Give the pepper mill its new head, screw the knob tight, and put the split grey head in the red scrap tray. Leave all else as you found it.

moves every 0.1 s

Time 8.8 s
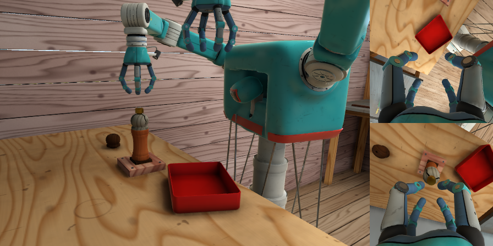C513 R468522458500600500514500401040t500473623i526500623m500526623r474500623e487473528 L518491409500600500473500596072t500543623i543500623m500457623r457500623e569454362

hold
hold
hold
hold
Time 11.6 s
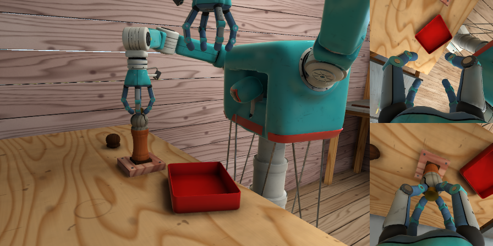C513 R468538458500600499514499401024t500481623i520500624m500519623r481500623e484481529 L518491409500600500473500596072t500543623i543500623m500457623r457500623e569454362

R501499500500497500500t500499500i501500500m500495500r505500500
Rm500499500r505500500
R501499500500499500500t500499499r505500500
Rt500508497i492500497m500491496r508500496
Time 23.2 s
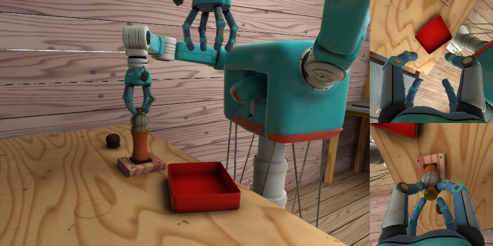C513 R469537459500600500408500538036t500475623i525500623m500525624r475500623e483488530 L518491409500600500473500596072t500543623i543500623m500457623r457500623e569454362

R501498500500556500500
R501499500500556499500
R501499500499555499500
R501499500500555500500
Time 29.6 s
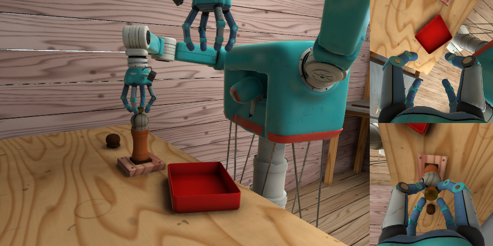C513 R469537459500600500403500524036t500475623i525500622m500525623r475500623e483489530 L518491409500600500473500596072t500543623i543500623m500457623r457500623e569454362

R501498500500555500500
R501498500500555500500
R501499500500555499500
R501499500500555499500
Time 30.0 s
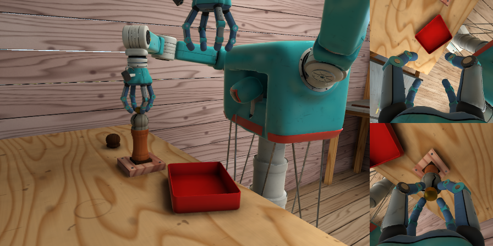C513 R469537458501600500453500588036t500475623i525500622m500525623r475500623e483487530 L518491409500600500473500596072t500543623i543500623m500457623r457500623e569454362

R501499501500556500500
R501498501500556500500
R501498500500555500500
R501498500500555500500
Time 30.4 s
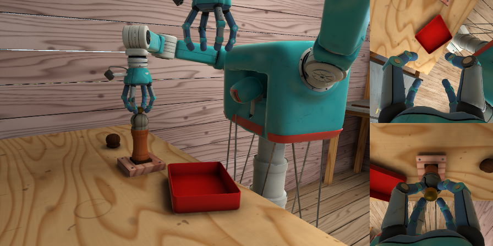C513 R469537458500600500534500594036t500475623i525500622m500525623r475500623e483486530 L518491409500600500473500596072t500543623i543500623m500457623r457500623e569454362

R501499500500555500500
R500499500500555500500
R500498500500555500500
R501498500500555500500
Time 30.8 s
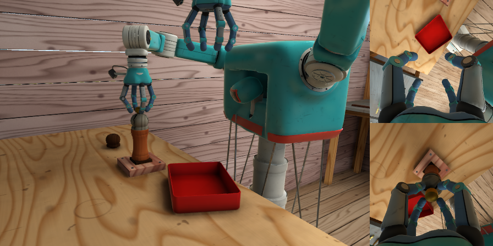C513 R468537458500600500588500547036t500475623i525500622m500525623r475500623e483484530 L518491409500600500473500596072t500543623i543500623m500457623r457500623e569454362

R501498501500555499500
R501499501500555499500
R501499500500555500500
R501498500500555500500t500505500i496500500m500496500r504500500
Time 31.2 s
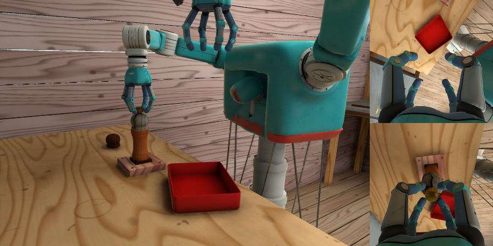C513 R469537458500600500590500457036t500475623i525500622m500525623r476500623e484483530 L518491409500600500473500596072t500543623i543500623m500457623r457500623e569454362

R501498500500555500500
R501499500500556500500t500505500r504500500
R501499500500556499500t500505500i496500500m500496500r504500500
R501498500500545499500t500505500m500496500r504500500
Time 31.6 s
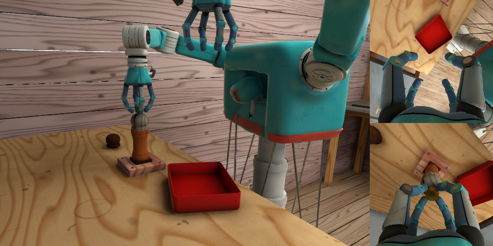C513 R468537458500600500529500404025t500482623i521500623m500521623r480500623e484480529 L518491409500600500473500596072t500543623i543500623m500457623r457500623e569454362

R501498500500513500500t500505500i496500500m500496500r504500500
R501499500500482501500t500499500i496500500m500496500r505500500
R501499500500460501500t500499499i501500500m500501500r505500500
R501499500500449500500t500502499i499500500m500499500r501500500
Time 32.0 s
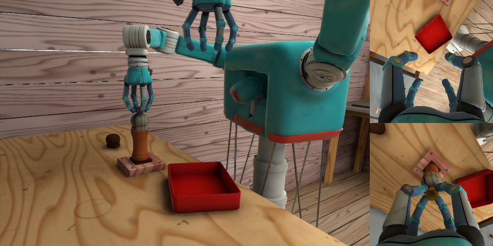C513 R469537458500600500559500419024t500482623i520500623m500520623r483500624e484480529 L518491409500600500473500596072t500543623i543500623m500457623r457500623e569454362

R501499501500445500500t500508498i493500497m500493497r506500497
R501499501500445501500t500510496i489500495m500488495r510500494
R501499501500445501500i489500495
R501499501500445500500t500508496i488500495m500486494r511500495
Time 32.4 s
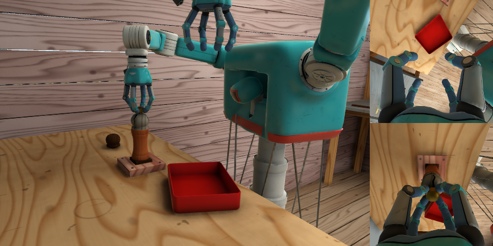C513 R469537458500600500599500490021t500485623i519500623m500519623r485500622e483483530 L518491409500600500473500596072t500543623i543500623m500457623r457500623e569454362

R501498500500445500500
R501498500500445501500r510500496
R501499501500444501500
R501499501500444501500
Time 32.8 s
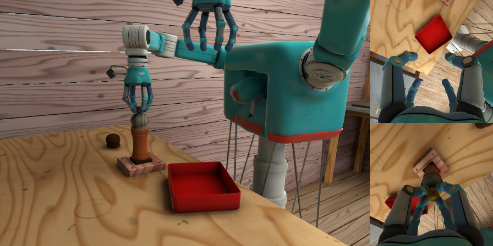C513 R469537458500600500574500567020t500485623i519500623m500519623r485500623e483485530 L518491409500600500473500596072t500543623i543500623m500457623r457500623e569454362

R501499501500445500500
R501499500500445500500
R501499500500445501500
R500498501500445501500
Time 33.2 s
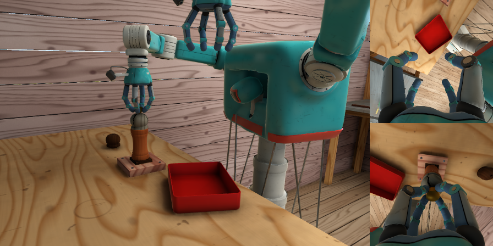C513 R469537458500600500500500600020t500485623i519500623m500519623r485500623e483486530 L518491409500600500473500596072t500543623i543500623m500457623r457500623e569454362

R500499501500445500500i488501495r509501496
R500499500500445500500
R501499500499445501500i488501494r510501495
R501499500499444501500t500508496i488501494m500486493r510501495
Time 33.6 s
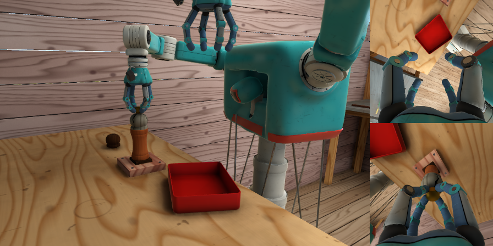C513 R469537458500600499426500567020t500485623i519500623m500519623r485500622e483488530 L518491409500600500473500596072t500543623i543500623m500457623r457500623e569454362

R500499501500444500500i488502495m500487494r509502496
R500499500500445500500i488502495r509502496
R501499500500445501500i488502495r509502496
R501498500500445501500i488502495r508502496
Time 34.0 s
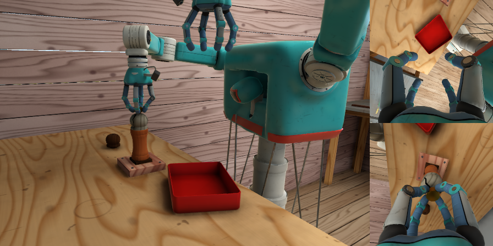C513 R469537458500600500400500490020t500485623i519500623m500519623r485500622e482489530 L518491409500600500473500596072t500543623i543500623m500457623r457500623e569454362

R500498500500445501500i488502495r508502496
R500497500500445500500i488502495r508502496
R501496500500444500500i488502495r508502496
R502496500500448501500i488502495m500486494r509502496
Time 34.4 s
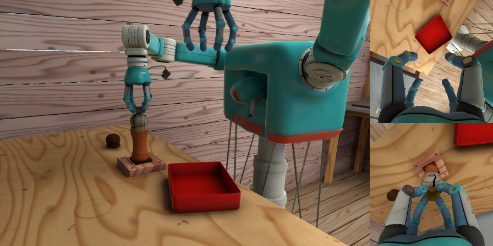C513 R468537458500600500440500420020t500485623i519500623m500519623r485500622e482490530 L518491409500600500473500596072t500543623i543500623m500457623r457500623e569454362

R502495500500459501500t500509496i486502494m500484493r511502495
R501495500500472500500t500511495i484502492m500483491r512502494
R501496500500486500500t500511494i483502491m500482490r513502493
Ri483503491r513503493
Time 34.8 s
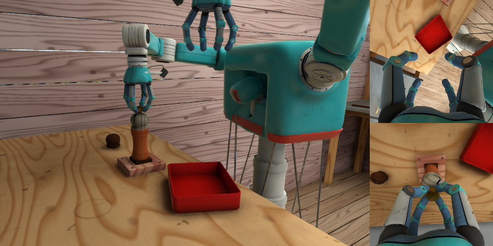C513 R469536458500600500472500404020t500485623i519500623m500519623r485500622e483490529 L518491409500600500473500596072t500543623i543500623m500457623r457500623e569454362

R501496501500499500500i483503492m500482491r513503494
Ri484503492r513503494
Ri484503492r513503494
Ri484503492r513503494
R501498500t500507497i489502495m500488495r508502496
R501500500500501501500t500502499i497500499m500497499r502500499
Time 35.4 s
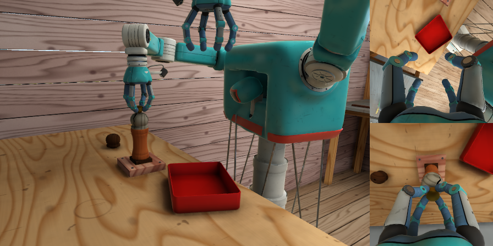C513 R468536458500600500472500404020t500485623i519500623m500519623r485500623e483490529 L518491409500600500473500596072t500543623i543500623m500457623r457500623e569454362

R502501500500508500500t500499500i501500500m500501500r499500500
R502499500500528500500t500498500i502500500m500502500r498500500
R501498500500546500500t500497500i503500500m500503500r497500500
R501498500500553500500t500494500i505500500m500505500r494500500
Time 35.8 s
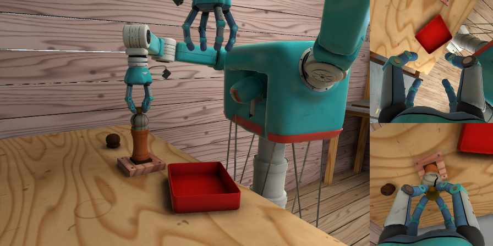C513 R469537458500600500438500422025t500482623i521500623m500521623r483500623e483489529 L518491409500600500473500596072t500543623i543500623m500457623r457500623e569454362

R501499500500554499500t500492500i506500500r493500500
R501499500500555499500t500493499i504500500
R501499500500555500500t500496500i501500500m500501500r496500500
R501498500500555500500t500499500i499500500
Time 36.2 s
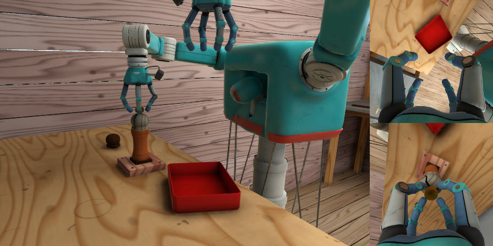C513 R469537458500600500400500493037t500474623i526500623m500525624r476500623e483488529 L518491409500600500473500596072t500543623i543500623m500457623r457500623e569454362

R501498501500555500500t500501500
R501498501500556500500t500501500
R501499500500556500500
R501499500500555500500
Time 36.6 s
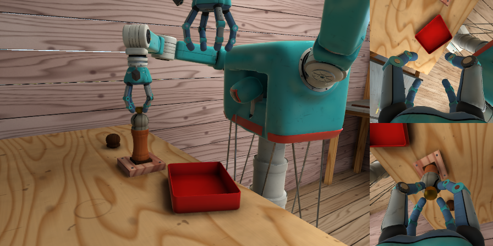C513 R469536458500600500429500570037t500475623i525500623m500525624r475500623e483487530 L518491409500600500473500596072t500543623i543500623m500457623r457500623e569454362

R501499500500555500500
R501498500500555500500
R501498500500555500500
R500498501499555500500
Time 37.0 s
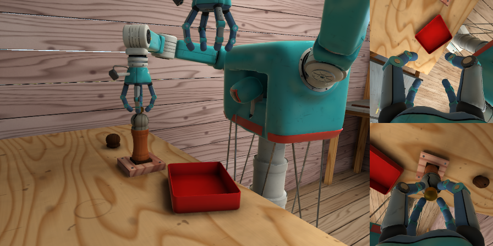C513 R469536458500600500493500600036t500475623i525500623m500525624r475500623e483486529 L518491409500600500473500596072t500543623i543500623m500457623r457500623e569454362

R500499501499555500500
R501499500500555499500
R501498500500555499500
R501498500500555500500
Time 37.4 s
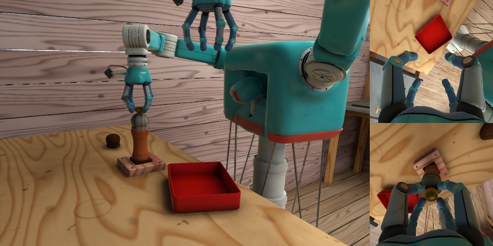C513 R469537458500600500569500572036t500475623i525500623m500525624r475500623e483484530 L518491409500600500473500596072t500543623i543500623m500457623r457500623e569454362

R501499501500555500500
R501499500500556499500e500501499
R501498500500556499500
R501498500500555500500
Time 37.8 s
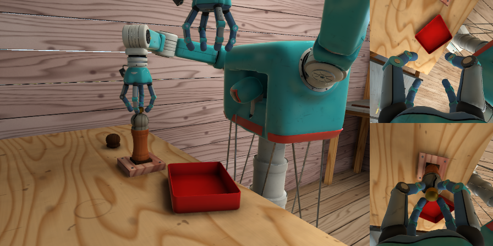C513 R469537458500600500599500486036t500475623i525500623m500525624r475500623e483484530 L518491409500600500473500596072t500543623i543500623m500457623r457500623e569454362

R501498500500555500500t500505500i495500500m500494499r504500500
R501499500500555499500
R501499500500555499500m500494500r505500500
R501499501500555500500t500505500i495500500m500495500r505500500
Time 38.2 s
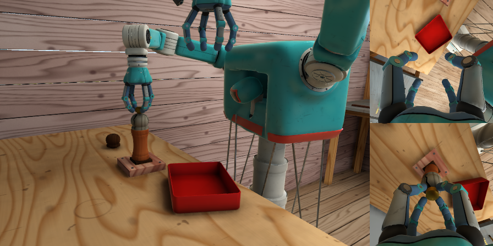C513 R469537458500600500556500417027t500479623i521500623m500520623r479500623e484482530 L518491409500600500473500596072t500543623i543500623m500457623r457500623e569454362

R501498501500545500500t500505500i495500500m500495500r505500500
R501498500500513500500i495500500m500499500r505500500
R500499500500482500500t500499500i499500500r505500500
R501499500500460500500t500503498i495500497m500493497r504500498
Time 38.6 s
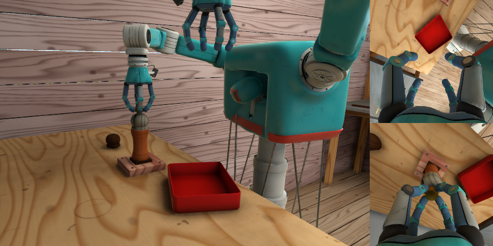C513 R469536458500600500535500406024t500482624i519500624m500520624r482500624e484481530 L518491409500600500473500596072t500543623i543500623m500457623r457500623e569454362

R501499500500449500500t500508496i488500494m500486494r510500495
R501498500500445501500t500512494i482500491m500481491r516500491
R501498501500445501500
R501498501500445501500
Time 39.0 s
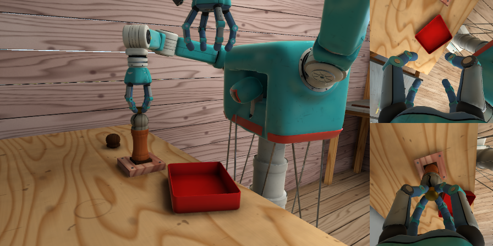C513 R469537458500600500591500459020t500484622i517500623m500517623r484500623e483483530 L518491409500600500473500596072t500543623i543500623m500457623r457500623e569454362

R501497500500445500500
R501497500500445500500
R501497500500445501500
R501498501500445501500
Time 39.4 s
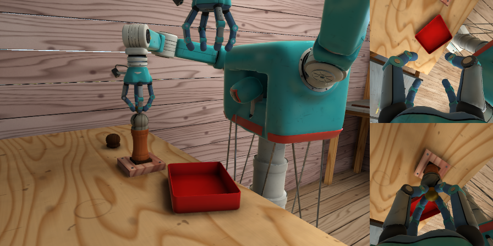C513 R469536458500600500591500540020t500484622i517500623m500517623r484500622e483485529 L518491409500600500473500596072t500543623i543500623m500457623r457500623e569454362

R501499501500445501500
R500499500500445500500
R501499500500444500500
R501499501500444501500
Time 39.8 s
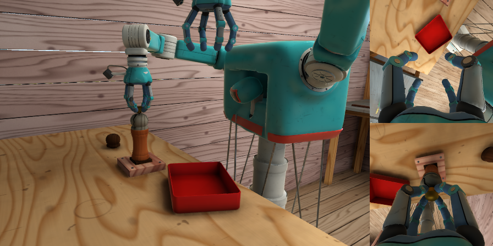C513 R469537458500600500531500595020t500484622i517500623m500517623r484500622e483486529 L518491409500600500473500596072t500543623i543500623m500457623r457500623e569454362

R501498501500445501500
R500498500500445500500
R500498500500445500500
R501499501500445500500
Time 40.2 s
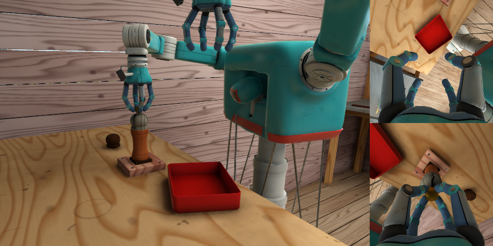C513 R469536458500600500450500587020t500484622i517500623m500517623r484500622e483487529 L518491409500600500473500596072t500543623i543500623m500457623r457500623e569454362

R501499501500445500500
R501498500500445501500
R501498500499445501500
R501498500500445500500
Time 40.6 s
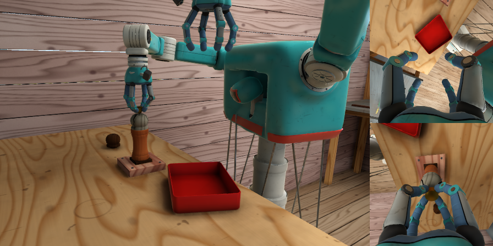C513 R469536458500600500402500521020t500484622i517500623m500517623r484500622e482489530 L518491409500600500473500596072t500543623i543500623m500457623r457500623e569454362

R500498500500444500500
R501498500500444500500
R501497500500445501500
R501497500500445501500
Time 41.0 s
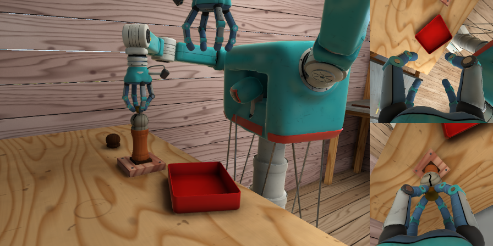C513 R469536458500600500419500442020t500484622i517500623m500517623r484500622e483489529 L518491409500600500473500596072t500543623i543500623m500457623r457500623e569454362

R501497501500448500500
R501497501500459500500
R501497500500472500500m499483491
R501497500500486500500
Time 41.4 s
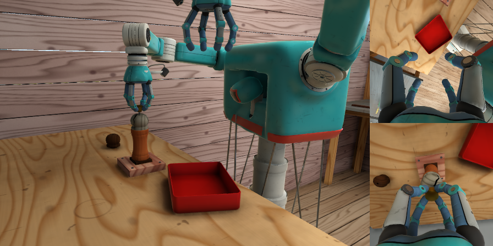C513 R469535458500600500468500405020t500484622i517500623m500517623r484500622e483490529 L518491409500600500473500596072t500543623i543500623m500457623r457500623e569454362

hold
Ri484499492m499483491
R501498500500500501500i484499492m499483491r514499493
Ri484499492m499483491r514499493
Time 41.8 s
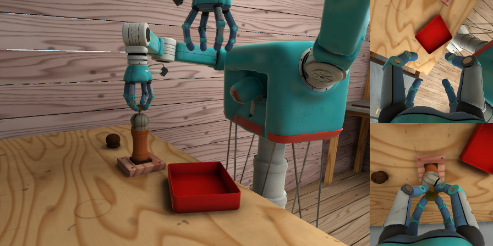C513 R469535458500600500472500404020t500484622i517500623m500517623r484500622e483489529 L518491409500600500473500596072t500543623i543500623m500457623r457500623e569454362

R501499500500500500500i484499492m499483491r514499493
R500497501i484499492m499483491r514499493
R501490501i484499492m498483491r514499493
R499483506500501500500i484499492m498483491r514499493
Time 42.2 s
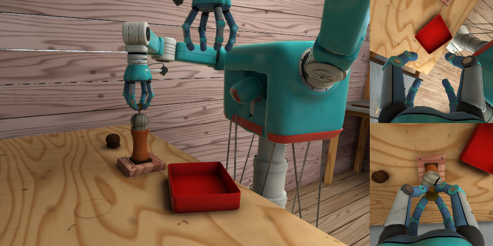C513 R469534458500600500472500404020t500484622i517500623m500517623r484500622e483489529 L518491409500600500473500596072t500543623i543500623m500457623r457500623e569454362

R494482520500504500500i484499492m498483491r514499493
R488485535500506500500i485499493m498483491r514499493
R484492545500508500500i485499493m498483492r514499493
R483500549500510500500i485499493m498483492r514499493
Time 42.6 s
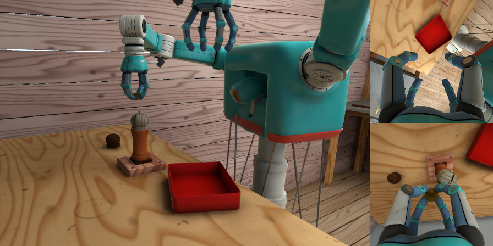C513 R463528472500600500464500407020t500484622i517500623m500517623r484500622e480486542 L518491409500600500473500596072t500543623i543500623m500457623r457500623e569454362

R484511547500510500500i485499492m498483491r514499493
R486523541500510500500i484499493m498483491r514499493
R490537529501510500500i485499493m498483491r514499493
R494546517501510500500i485499493m498483491r514499493
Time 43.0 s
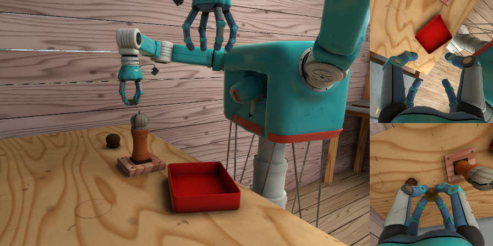C513 R457536488500600499451500413020t500484622i517500623m500517623r484500622e478492558 L518491409500600500473500596072t500543623i543500623m500457623r457500623e569454362

R498550507500508500500i485499492m498483491r514499493
R500552502500507500500i484499492m498483491r514499493
R501552500500507500500i485499492m498483491r514499493
R501550500500507500500i485499493m498483491r514499493
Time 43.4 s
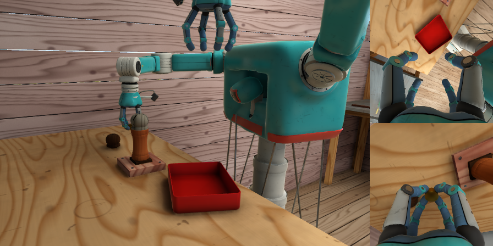C513 R456562491500600500440500420020t500484622i517500623m500517623r484500623e478504560 L518491409500600500473500596072t500543623i543500623m500457623r457500623e569454362

R501543500500506500500i485499493m498483491r514499493
R501533500500504500500t500511495i485499493m498483491r514499493
R501521501500503501500i485499493m498483491r514499493
R500511500i485498493m498483491r514498493
